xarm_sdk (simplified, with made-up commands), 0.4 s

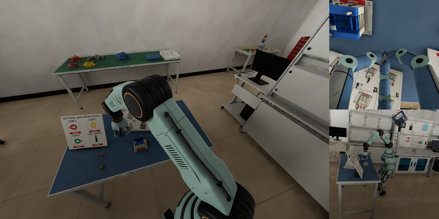R 547 150 133, 1 0 -100, 65 76 1, 9, tips 0 -12 147, 12 7 146, -9 7 146. Base. Camera 40 164 748, 61 -41 -68, -56 -83 0
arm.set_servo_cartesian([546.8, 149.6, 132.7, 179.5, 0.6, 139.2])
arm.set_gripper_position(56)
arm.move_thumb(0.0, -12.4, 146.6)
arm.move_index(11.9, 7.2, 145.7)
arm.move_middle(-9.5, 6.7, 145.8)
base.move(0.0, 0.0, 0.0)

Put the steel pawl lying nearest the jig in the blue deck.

arm.set_servo_cartesian([488.3, 74.7, 137.9, 180.1, 0.4, 164.5])
arm.set_gripper_position(0)
arm.move_thumb(0.0, -9.1, 145.5)
arm.move_index(10.9, 4.2, 144.7)
arm.move_middle(-10.5, 3.7, 145.8)
